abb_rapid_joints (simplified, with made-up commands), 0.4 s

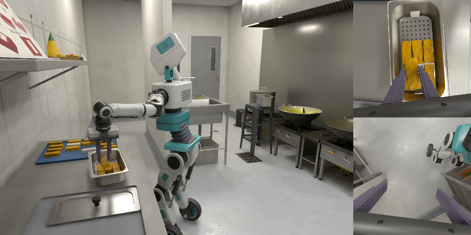R joints 153 -17 89 90 28 106 97, 233 -452 423, 0 0 -100, 0 100 0, 128. L joints 93 122 -80 53 -84 103 -106, 40 759 104, 21 -16 -96, -62 -78 -1, 32. Torso joints 351. Base. Camera -719 1567 555, 41 -88 -23, -91 -42 -1
T_ROB_R: MoveAbsJ [152.8,-16.8,89.2,89.7,28.1,105.5,97.2], v10, fine, tool0;
T_ROB_R: g_MoveTo 128.0;
T_ROB_L: MoveAbsJ [93.1,122.0,-80.3,52.9,-83.8,103.0,-105.8], v10, fine, tool0;
T_ROB_L: g_MoveTo 32.2;
Set_torso [350.9];
Set_base [0.0,0.0,0.0];

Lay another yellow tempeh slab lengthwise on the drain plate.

T_ROB_R: MoveAbsJ [152.7,-16.9,89.2,90.2,28.1,105.2,97.1], v10, fine, tool0;
T_ROB_L: MoveAbsJ [89.8,122.2,-80.8,48.5,-82.6,103.2,-115.5], v80, fine, tool0;
T_ROB_L: g_MoveTo 29.9;
Set_torso [353.0];
Set_base [0.1,0.1,0.0];
